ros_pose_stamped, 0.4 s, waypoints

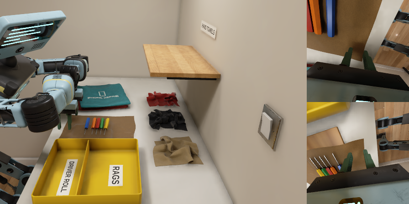R 382 -85 53, -1 0 -100, -100 3 1, 33. L 387 79 41, 0 1 -100, -100 -1 0, 32. Base. Camera 627 -1196 661, 12 91 -40, 99 -10 5
right_pose: {position: {x: 0.3823, y: -0.0853, z: 0.0533}, orientation: {x: 0.695, y: -0.719, z: -0.003, w: 0.006}}
right_gripper: {position: 0.0331}
left_pose: {position: {x: 0.3874, y: 0.0792, z: 0.0409}, orientation: {x: -0.709, y: 0.705, z: 0.004, w: 0.005}}
left_gripper: {position: 0.0321}
base: {forward: 0.0000, left: 0.0000, turn_left: 0.000}

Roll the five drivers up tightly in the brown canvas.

right_pose: {position: {x: 0.3813, y: -0.0795, z: 0.0151}, orientation: {x: 0.708, y: -0.706, z: -0.005, w: 0.001}}
left_pose: {position: {x: 0.3863, y: 0.0823, z: 0.0126}, orientation: {x: -0.706, y: 0.709, z: 0.005, w: 0.000}}
base: {forward: -0.0001, left: 0.0001, turn_left: 0.000}
